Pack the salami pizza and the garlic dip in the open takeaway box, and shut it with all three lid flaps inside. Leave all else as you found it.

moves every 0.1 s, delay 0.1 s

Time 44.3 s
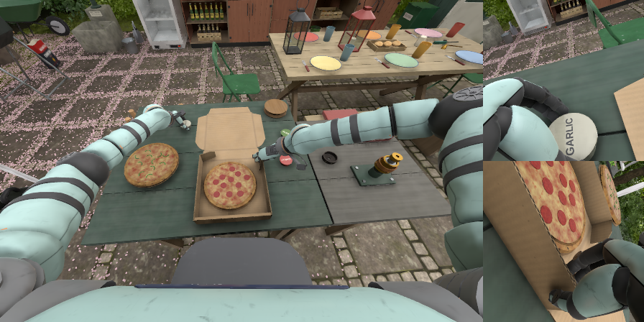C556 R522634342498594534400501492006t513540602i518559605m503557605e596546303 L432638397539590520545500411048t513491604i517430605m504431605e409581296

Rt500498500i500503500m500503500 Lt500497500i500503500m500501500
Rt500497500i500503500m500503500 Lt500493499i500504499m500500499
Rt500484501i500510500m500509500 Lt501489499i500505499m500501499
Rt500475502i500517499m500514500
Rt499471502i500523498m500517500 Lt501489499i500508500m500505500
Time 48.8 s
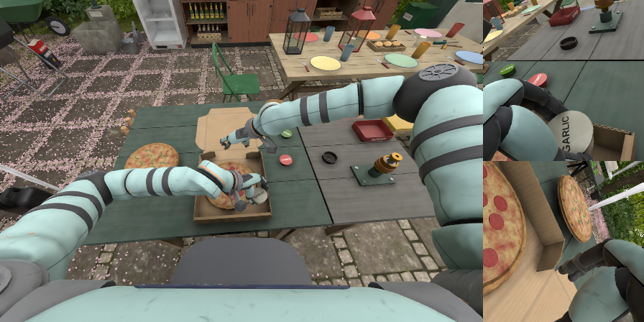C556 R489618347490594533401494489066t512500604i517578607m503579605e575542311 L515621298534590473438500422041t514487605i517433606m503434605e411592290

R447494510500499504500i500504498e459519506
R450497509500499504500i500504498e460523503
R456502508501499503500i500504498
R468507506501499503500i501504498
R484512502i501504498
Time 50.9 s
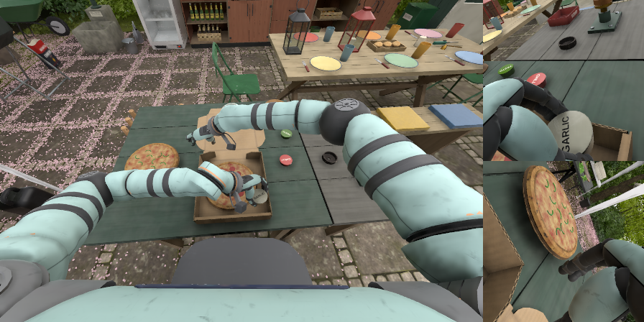C556 R462622353484593533402487487066t512500604i517578607m503579605e553558312 L515622298534590473438500421041t513487605i517433606m504433605e411593290

Ri500503498 L500525496
Ri501503498 L500527497
Ri501504498 L500525499
Ri501504498 L501517499
Ri500504498 L501509499
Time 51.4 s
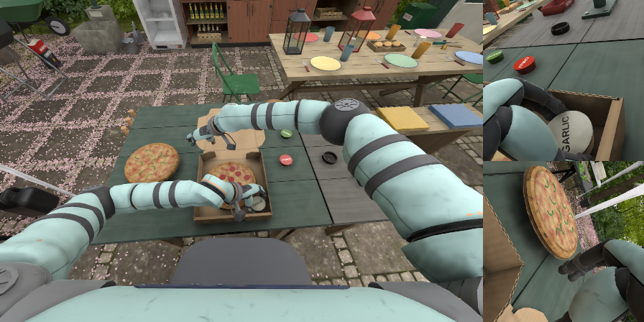C556 R462622353484593533402487487066t512500604i518578607m503579605e553558312 L514635296534590473437500422041t513487605i517433606m504433605e411599284

Ri500504498
Ri500503498
Ri500503498
Ri500503498
Ri500504498
Ri500504498e503511499
Ri500504498e505523496
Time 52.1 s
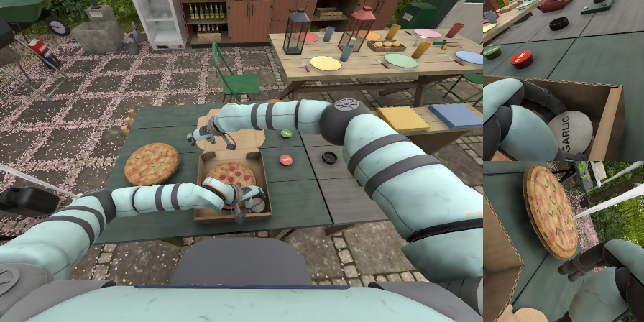C556 R462621353484593533402487487066t512500604i518578607m503579605e553559312 L514638296534590473437500422041t513487605i517433606m504434605e411601282

Ri500504498e505529494
Ri500504498e503531492
Ri500504498e500532490
R501498499i501503498e498529490
Ri501503498e498517493 L501499498500501500500
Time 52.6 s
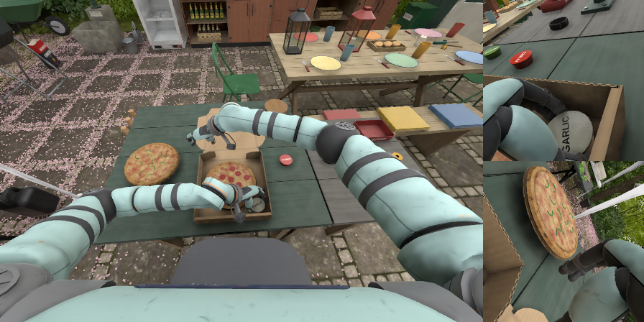C556 R462621353484593532402487487066t512500604i517578607m503579605e554575307 L514638296534590473437500422041t513487605i517433606m504433605e411601282

Ri500503498
Ri500504498
Ri500504498
Ri500504498
R501500499t501505500i500504498m500495500 Lt500494500i500504500m500502500
R501504498i500504498 Lt500499500i500501500m500501500
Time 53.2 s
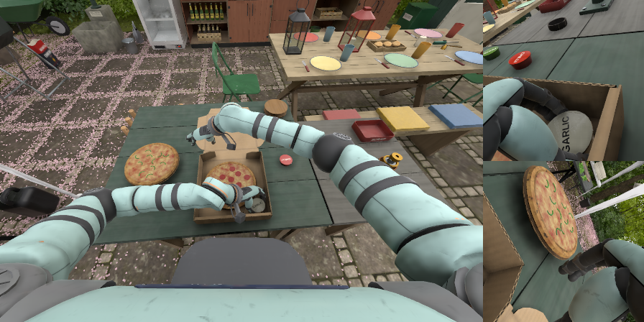C556 R462621353484593533402487487066t512500604i517578607m503579605e554576307 L515638296534590472437500423041t513487605i517433606m504433605e411600283

R500510498t500505500i500504498m500495500 Lt500501500i500499500m500499500
R500515498500501500500t500505500i500504498m500495500 L500499500t500501500i500498500m500498500
R501517497t500505500i500504498m500495500 L499497500t500501500i500498500m500497500
R501517496t500505500i500507498m500495500 L499494501t500502500i500497500m500497500
R500513492t500504500i501508498m500495500 L497486503t500508500i500493500m500492500
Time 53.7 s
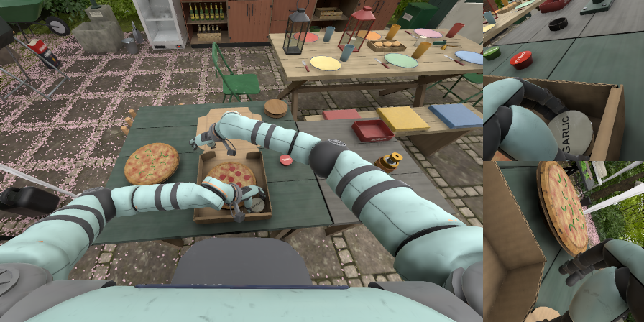C556 R463629353484593533402487488055t513508604i517579607m503571605e553580305 L514637297534590472437500423046t513490605i518431606m504431605e411600283

R500507485t500504500m500495500 L493474505t500508500i500492500m500492500
R500502481t500504500m500495500 L488465504502501500500i500495500
R499500479t500504500m500495500 L480463501505504499500m499498500
R499499478t500504500m500495500 L468469496509508498500
R499499478i500501500m500495500 L453480490516512497500
